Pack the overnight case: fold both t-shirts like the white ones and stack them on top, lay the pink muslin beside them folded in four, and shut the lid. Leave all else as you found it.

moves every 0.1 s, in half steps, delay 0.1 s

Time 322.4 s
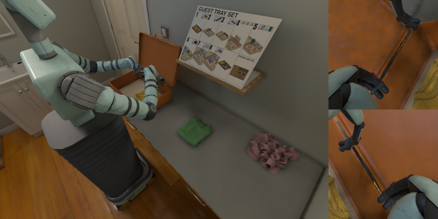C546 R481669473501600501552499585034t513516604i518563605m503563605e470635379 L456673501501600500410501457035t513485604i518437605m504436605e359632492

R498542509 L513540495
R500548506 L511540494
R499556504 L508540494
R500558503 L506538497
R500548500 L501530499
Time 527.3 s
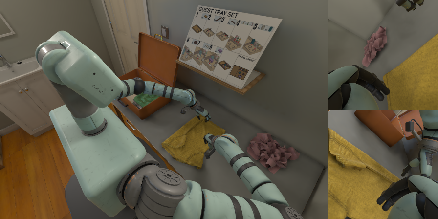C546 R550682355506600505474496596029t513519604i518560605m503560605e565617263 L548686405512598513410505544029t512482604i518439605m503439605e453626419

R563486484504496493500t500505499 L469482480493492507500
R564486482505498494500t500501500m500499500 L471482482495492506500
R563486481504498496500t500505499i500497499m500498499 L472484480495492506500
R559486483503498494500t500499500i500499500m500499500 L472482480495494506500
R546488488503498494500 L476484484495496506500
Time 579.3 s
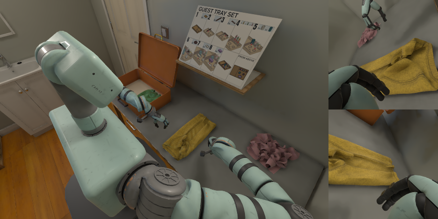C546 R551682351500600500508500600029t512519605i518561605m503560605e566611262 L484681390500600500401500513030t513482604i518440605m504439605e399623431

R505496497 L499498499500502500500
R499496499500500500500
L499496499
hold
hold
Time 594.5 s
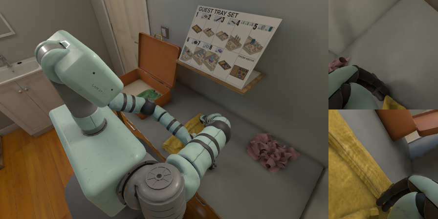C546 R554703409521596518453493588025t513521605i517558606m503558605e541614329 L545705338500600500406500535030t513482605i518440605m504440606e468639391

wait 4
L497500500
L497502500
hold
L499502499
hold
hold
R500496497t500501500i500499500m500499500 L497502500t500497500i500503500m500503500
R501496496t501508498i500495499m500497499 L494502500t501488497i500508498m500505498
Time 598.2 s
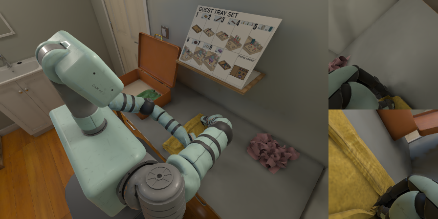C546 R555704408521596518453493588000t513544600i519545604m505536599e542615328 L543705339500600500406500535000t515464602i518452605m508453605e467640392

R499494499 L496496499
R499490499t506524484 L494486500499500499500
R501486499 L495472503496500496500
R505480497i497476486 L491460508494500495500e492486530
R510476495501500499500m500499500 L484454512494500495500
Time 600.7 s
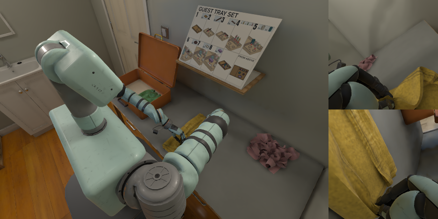C546 R568701408544590509452514587000t512546599i519544605m504533598e539612332 L511695372522594475409529531000t515464602i518452605m508453605e422635426

R493508502494500492500e474526509 L493530505496500496500
R496504499494500495500e485520502 L497520500497500497500
Re494514500
hold
hold
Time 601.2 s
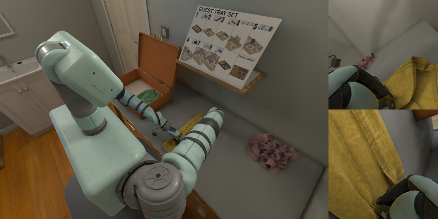C546 R568703409548588504453521586000t512546599i519544605m504533598e533617335 L510701374525593472410533530000t515464602i518452605m508453605e420637425

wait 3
R500496494 L500498497
hold
R500494494
hold
hold
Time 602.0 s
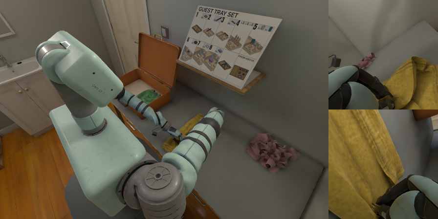C546 R568703409548588504453521586000t512546599i519544605m504533598e534616335 L510701373525593472410533530000t515464602i518452605m508453605e421637425

hold
L500498497
hold
R497498497 L492496503
R496498499i496475485 L484496512
R496498499501500501500t505518489i497479489m500502502 L485496511503500503500t502474485i498521489m497511494
R496496499504500504500t502503498i498490495m500507504 L490496505506500505500t499490496i499510496m496505497
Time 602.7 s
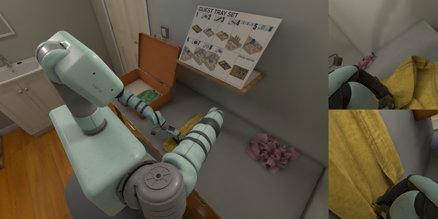C546 R567703409548588505453521586000t512546599i519544605m504533598e533616335 L508701375524593472410533530000t515464602i518452605m508453605e419636425

R496494499506500505500t501485504i499504499m500516506 L497496500507500507500t498505502i499499500m497498500
R499494499506500505500t501486505i499502500m500512507 L500496500510500507500t498507502i500498500m498497500
R499496499504500504500t501477506i499508500m499514506 L500494497510502507500t498512502i500493500m499493500
R496494499504500504500t502476507i499505501m499514507 L500492497509502508500t498508501i500497500m499497500
R493492499506500505500t502469505i498510500m499516506 L499492499509500508500t499508500i500494500m499494500
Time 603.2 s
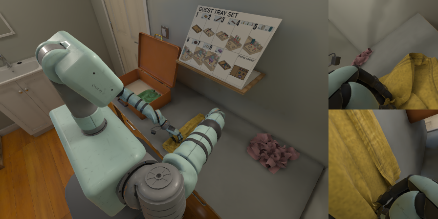C546 R567703410544589508453515587000t514539602i519550605m504538600e535618333 L507701376518596480409524533012t513473604i518448605m504448605e420635426

R494492500506502505500t500488502i499502500m500508503e507510490 L496492502509500508500t500502500i500498500m500498500
R492482503509500508500t499496499i500505500m500509501e515500486 L490478505510500509500t500504500i500495500m500495500
R486470506513500512500t499505499i501500500m500505501e526482486 L484460509515500513500t501501500i500498500m500498500
R486464504512504514500t499501499i500504500m500507500 L481458512513494512500t500503500i500497500m500497500
R490464493509508514500t499501500i500501500m500502500 L478464515509488508500
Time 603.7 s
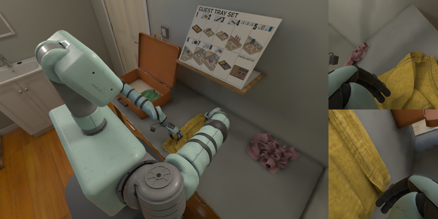C546 R564699412537592516453504588021t513521605i518556605m503555605e539615331 L504695379509599490407512534022t513478604i518443605m503443605e422629429

R491464486505512512500t500498500i500503500m500503500 L474470514505484507500t500502500i500498500m500498500
R492468479502514513500 L472474513503482505500
R493470472501514511500m500502500 L471476514503482503500
R494470465501516511500t500499500i500501500 L471480514503480503500t500501500i500499500m500499500e472490504
R495472458501516514500t500499500i500501500m500501500 L470482513502480504500e473490503
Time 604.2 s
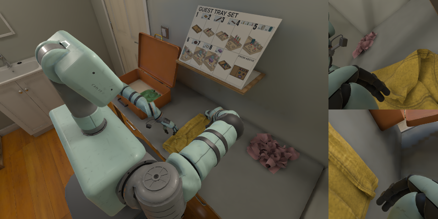C546 R562690407527595515466495594026t513520604i518559605m503559605e549600325 L496688384505600496402506517026t512480604i518441605m503441605e413626431

R496474451501514514500i500501500m500501500 L467482513503480505500t500501500
R497476441501514511500t500499500 L465484512504480504500
R496476432501516511500t500499500i500501500m500501500 L464486510503480503500t500501500i500499500m500499500
R499480424502516513500t500499500 L464488510502480504500
R503482416502514513500 L462492509503482505500
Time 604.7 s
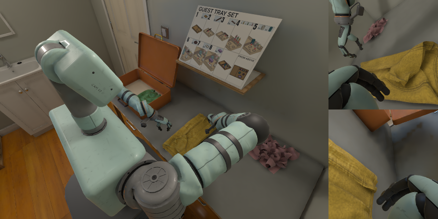C546 R561685392519597513479491597029t513519604i518560605m503560605e557591316 L487685388502600498400502499028t512481604i518440605m503440605e405625431

R504488426499510510500 L468494509503484503500
R504492445499508507500 L478496504501488501500
R502494467 L487498502501494501500
R501496487 L496498502
R500498497499500501500
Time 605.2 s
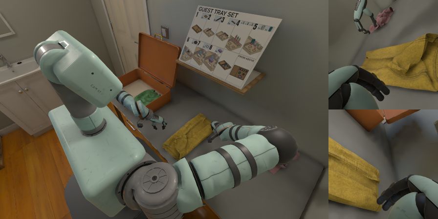C546 R561682378514598512488490599029t513519604i518560605m503560605e565588300 L481684390500600500401500488029t512481604i518440605m503439605e399625430

L499498499
hold
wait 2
R500498500
hold
hold
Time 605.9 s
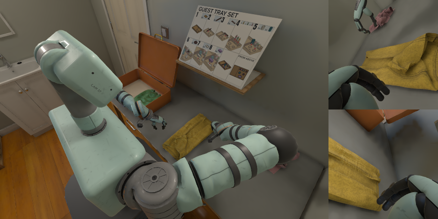C546 R561683378513598512488490599029t513519604i518560605m503560605e565587301 L481684390500600500401500489029t512481604i518440605m503439605e398625430

hold
R484498488500506503500 L500498497500498500500
R466498475499512504500e500492500 L501500493500494500500
R449498467497516506500e499486501 L502502489501492499500
R437498462498520509500e499490501 L502502486501490499500
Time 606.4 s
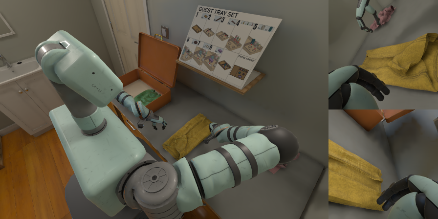C546 R556683375512599510494490599029t513519604i518560605m503560605e565587300 L481684389500600500401500486029t512481604i518440605m503439605e399626430

R433498458496524510500e499496501 L503504484500488497500
R431500460496524510500 L506506481500488497500
R431502463496522510500 L507506480501490499500
R431504463496522510500 L507508480501490499500
R431502463496522507500e499526507 L507508480500488497500
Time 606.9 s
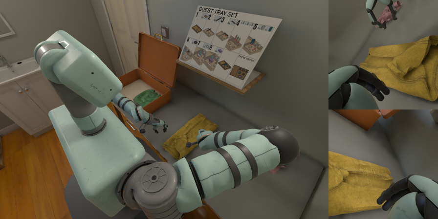C546 R536684363503600505519494598029t513519604i518560605m503560605e565588300 L483687384502600501403502475029t512481604i518440605m503439605e402636425

R431504463497522506500e495532514 L509508478501488499500
R430510467500524503500e493548520 L509510475501490499500
R430516470501524501500e487564523 L508512473501492499500
R430522470501522499500e481578524 L511516470501492499500
R433524470501522499500e477584522 L512516468500492497500
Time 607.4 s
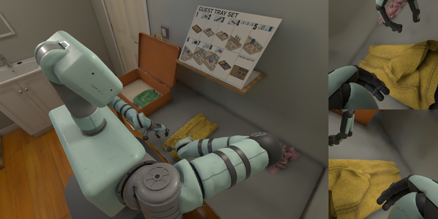C546 R519687355501600504538496592029t513519604i518560605m503560605e563599303 L486690378503600502406504466029t512481604i518440605m503439605e405644419

R445518478503518500500e477570517 L510512474500492497500
R464512486501512499500 L506508481501494499500
R483506492
R493502496
hold
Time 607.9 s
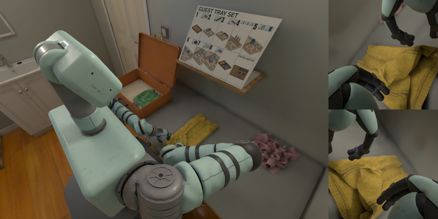C546 R508691351503600505549495587029t513519604i518560605m503560605e558615307 L488693374505600502408505462029t512481604i518440605m503439605e408651413

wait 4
L499498499
hold
hold
R499504499503500500500t500499500i500501500m500501500 L496504496501500499500
R499512499t500497500i500502500m500503500 L491510492
R496520499504502498500i500503500e495532488 L490516491501500496500e494502497
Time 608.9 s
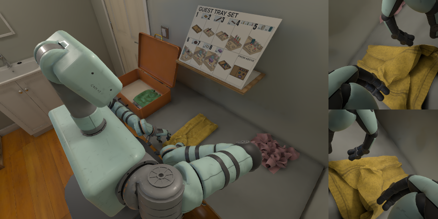C546 R508692351503600505549494587030t513518604i518561605m503560605e558615307 L488694373505600502408506462029t512481604i518440605m503439605e407651413

R496524499i500502500e493544478 L492522491503500494500
R497528497503500497500 L495524493
R499528499 L497522497
R499526499 L500522500
R497524497 L500522500
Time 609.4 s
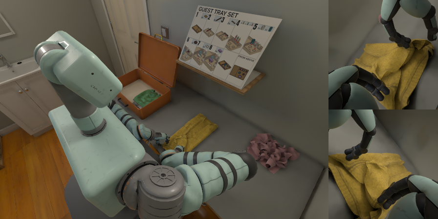C546 R508700351505600508549491587035t513516604i518563605m503563605e556625304 L486701372508600504408509462029t512481604i518440605m503439605e405652411

R500520497 L499516499
R500514497 L499510499
hold
R499500499
hold
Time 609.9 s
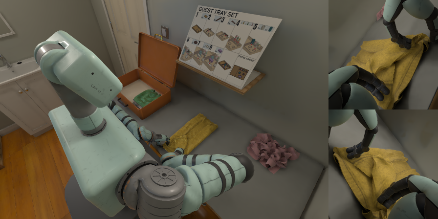C546 R508704351505600508549491587035t513516604i518564605m503563605e555627303 L486704372508600503408509462029t512481604i518440605m503439605e405653411

hold
R499500499 L499502499
R499504499 L499504499
Ri500499500
Lm501501501
Lt501502501
hold
Rt501499500
hold
Rm501499500
Rt501502500i500496499m500497500 Lt501499500i500502500m500502499
Rt501504500m500498500 Lt501496499
R500502500t501515497i499490498m500495499 L501504499t501488498i500506499m500505499
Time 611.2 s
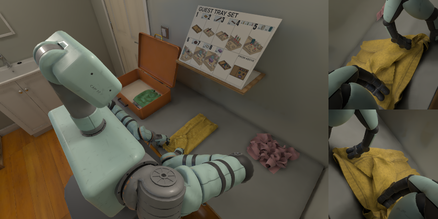C546 R508705351505600508549491587035t512516604i518563605m504563605e555627303 L486704372508600503408509462028t512481605i518440605m504440606e405653411

R501504501t503527492i499484496m500491497 L504504501t503476492i499514496m500509497
R503502503t503529490i499482495m500489497e499496507 Lt503473490i499516495m500510497
R503500500t504528486i500480492m500487496 L501502501t504470484i499521491m500513495
R500500500i500484493m500489497 L500500500t503479488i500516493m500511496
R500500500t503519489i499483492m501490497 L500500500i500517492m500509497
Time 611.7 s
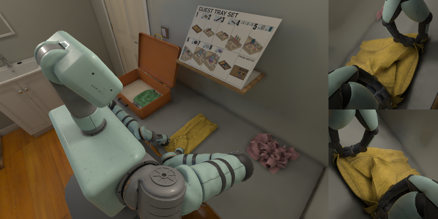C546 R508705352505600508549491587000t514539598i518548602m503553602e555627304 L487705373508600503408509462000t514461599i516451602m504449602e406653411

R501500501t502520489i497482492m501492499 L501500501t503479488i499518492m500508498
R503500503t502521488i498480491m500492498 Lm500507498
Rt504521487i501478490m500494499 L504498501t503490495i497509497m500506499
R504502501t505523486i501477489m500494498 L504498501t503490495i497509497m500506499
Rm500495498 Lt500516511i499491506m500496505
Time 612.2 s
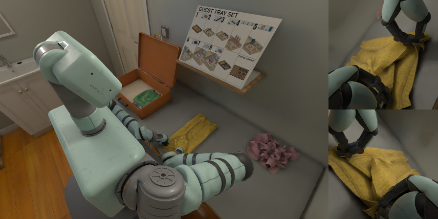C546 R509705352505600508549491587000t514540600i516548604m504543601e555626304 L488705373508600503408508462000t512448594i517461600m503458601e407653411

R501502501t504525484i500477488m500495498 Lt501515510i500493505m500498504
Ri499477488m500495498 Lt501513508i499496503m501499503
R500498500t504526483 L500500500t501509506i500500502m500501502
Lm500502502
Rt504527482i499476487m501496498 Lt501508504i500502500m500503501
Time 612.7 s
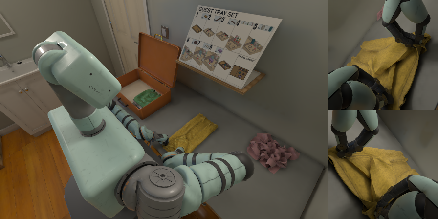C546 R509705353505600508549491587000t513544599i518544603m503540600e555626304 L488705373508600503408509462000t512452601i518458605m503459604e406653411

Rt505521486m501496499 L500502500i499504499
Ri498480489
Rt506521486m501495499
Rt501488506i500505502m500506504 Lt502498500i499504498m501502499
Rt501492506i500500502m500502504 Lt504483492i498514493m501507496
Rt500494505m499501504 Lt507471481i497523487m502512493
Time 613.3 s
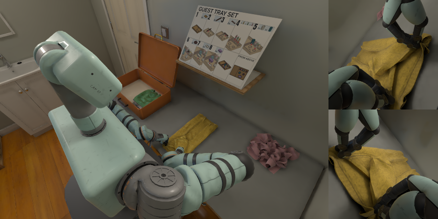C546 R509705353505600508549491587000t513543601i518545605m504540602e555626304 L488704373508600504408509462000t512453602i518458605m503461605e407653411

Rt500497503i499496500 Lt507469478i497525485m501513492
Rt500499502i499494499m500498502
Rt501507497i498490496m500499499 Lt508474480m501507496
Rt504522488i497480490m501494496
Rt507537476i496471482m501488492
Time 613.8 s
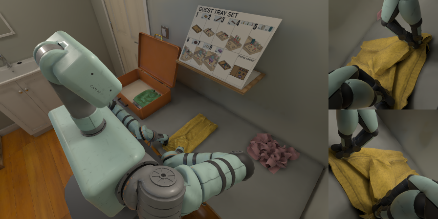C546 R509704353505600508549491587000t512541604i518544606m504538604e555626304 L488705373508600503408509462000t511447599i518460604m504468601e407653411

Ri496471482 Lt508477482
Ri496474484
Rm501493497 Lt508478483
hold
Rm501493496 L497498497t508479484i497521487m501505497
L499492499t506489492i498514492m500500499
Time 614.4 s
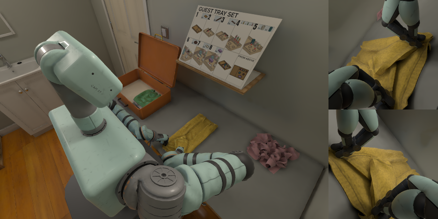C546 R509705353505600508549491587000t511550601i518539604m504533602e555626304 L488705373508600503408509462000t511445598i518461604m504468601e406653411

Rt508527480 L499486499t503506502i499504498m499494502
L499480499t503519505i501491502m499488503
L499480499t502518506i500496502m499489504
L499484499499500501500t501523506i500492501m499487504
L500488500t501520507i500495501m499487506
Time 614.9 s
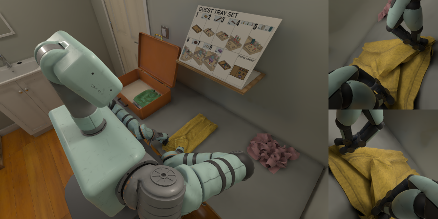C546 R509705353505600508549491587000t511552600i518539604m504532601e555626304 L488701373508600503408508462000t512448598i518459604m504466600e406652411

L501490499500500503500t500525508i501488501m499485505
L501490499500500503500t500521509i501491502m498485506
L500490497499500501500t500527509i502485501m498479506
L499492499499500501500t499522508i502490502m498484506
L499494499499500504500t499528507i503485503m498482506
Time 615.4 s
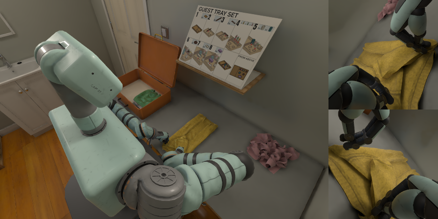C546 R509705353505600508549491587000t510553599i518538604m504532601e555626304 L488699373506600502408506462000t512451598i518459602m504463599e407652412

Lt498524507i502489504m498487506
Rt508524482 Lt497530507i503484504m498483506
Lt497533507i503480505m499482506
L500498500499500501500m499483505
Li500492501m501491501
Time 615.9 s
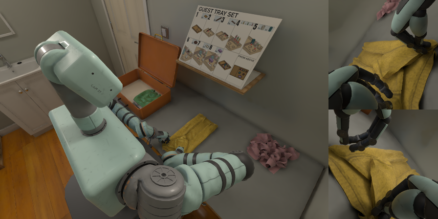C546 R509705353505600508549491587000t510553599i518538604m504532601e555626304 L488699373504600502408504462012t511471604i521445605m502447604e407652412

Lt501504500i498498500
L500496497m501498500
Li498501500
R498498496t508523483i496478486m501495497 Lt501499500
R498494496t506513491i498485491m500500499 L499498499
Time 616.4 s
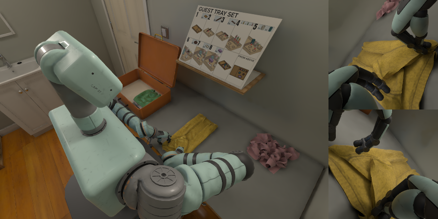C546 R509705353505600508549491587000t510553599i518538604m504532601e555626304 L488699374503600501408503462032t511483604i520438606m503439605e408652412

R499488499t503498500i499496498m499506502 Lt501499500
R500482500t502479505i500509501m499514504 Li499501499m500501500
R501482499t502482506i500506502m499512505 Lt501499500
R500486497499500501500t502478506i501511502m499513504
R499488499496500502500t501482506i500508502m499513505 Lt501500500i499500500
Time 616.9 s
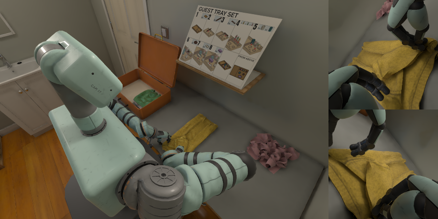C546 R509702353504600508549491587000t511550598i518539603m504534600e556625304 L488699374503600501408503462030t512482604i518440605m503439605e408652412

R500488500496500502500t501477506i500513502m499515505 L500498497
R503490500t501481507i500509503m499514507 L500498497501500501500
R503492500497500503500t501476507i501515503m499516506
R503492500t501479507i501511504m499514507 L501498499
R504494498496500502500t501474506i502517504m498518506e503482508 L501498499499500501500
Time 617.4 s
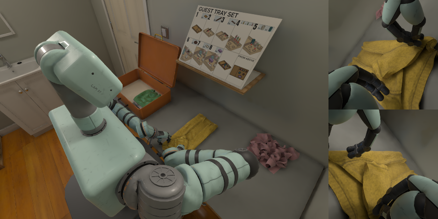C546 R510699353502600504549495587000t511549597i518539601m504535597e557621304 L488699373502600502408503462030t512482604i517439605m503439605e408652412

R504494498496498502500t500479506i502512505m498516507 L500498497
R503496500t500473506i503517506m498520507 L500498497
R503498500499500501500t499470507i503522507m498523508
Rt498471506i503521506 L500498497
Rt497471506i504521505m498520508
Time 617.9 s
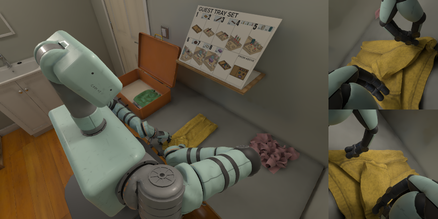C546 R511699353501600502549498587000t513546596i518541603m504538596e558619305 L488699373502600501408502462030t512482604i517439605m503439605e408652412

Ri502514503m499518507
Rt500491501i499504500m500509502
Rt501497501
Ri498500499m501503501
Rt501500501 L499498499
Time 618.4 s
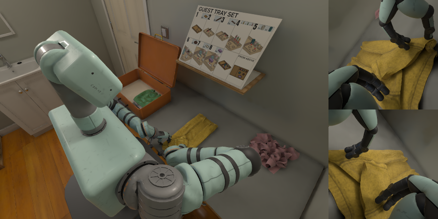C546 R511699353501600502549498587031t511517602i520561607m503562605e558619305 L489699373502600501408502462030t512482604i517439605m503439605e408652412

R499504499i499500499 L499506499
R499512499t501501501i499500499m500499500 L499512499
R500514497499500499500 L499514499e504500501
R501514499t501500501i499500499m500499500 L500514500e506498503
R500514500t501500501 L500514500
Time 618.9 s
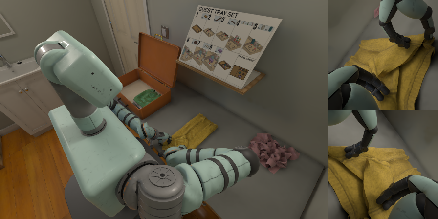C546 R511702353501600501549498587030t512518604i519560606m503561605e557620305 L488702373502600501408502462030t512482604i517439605m503439605e409652412

R499512499 L499512499500498500500
R497508497 L499506499
L499500499500500500500
Lm500500501
hold
hold
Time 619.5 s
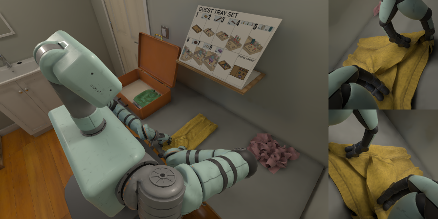C546 R511704353501600502549498587030t512518604i518560605m503561605e557622305 L489704373502600501408502461030t512482604i517439605m503440605e409653411

R499502499 L499502499m501499501
R499504499 L499504499i501500501
Ri500501500
Rm501500501
R500502497499502501500
Li500499500
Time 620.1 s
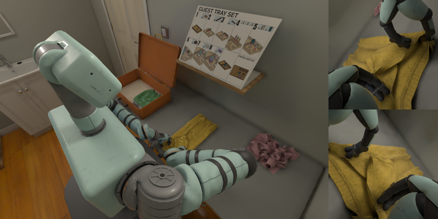C546 R511705353501600502549498587030t512518604i518560605m504560605e556622305 L489704373502600501408503461029t512482604i518440606m504440605e409653411

hold
Lm500498500
hold
hold
Ri499501501m500501501 Li500499500
hold
R499504499
R499506499 Li500499500m499498501
Ri500502500
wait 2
Rt501505500i500497500m500499500 Lt500499500m500499501
Rt502517496i500489497m500495498 Lt501484496i500509498m501504499
